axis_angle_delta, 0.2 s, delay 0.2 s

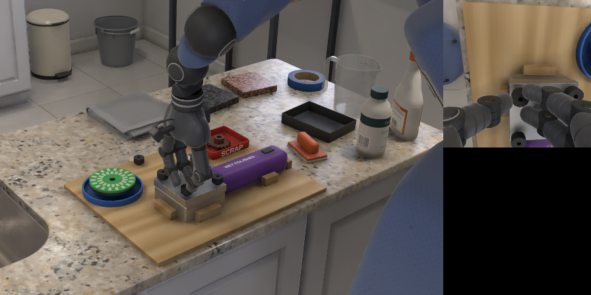R 615 65 1028, 10 -10 -99, 99 -6 10, 10, tips 0 -17 176, 15 16 178, -15 15 178. Base. Camera -369 880 1784, 65 -60 -47, -66 -75 4

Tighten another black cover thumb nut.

position: 0.0 -0.1 -0.1; rotation: -0.08 0.10 0.99 9.6; gripper: 1.0; thumb: 0.0 0.0 0.0; index: 0.0 0.0 0.0; middle: 0.0 0.1 0.0
base: 0.0 0.0 0.0
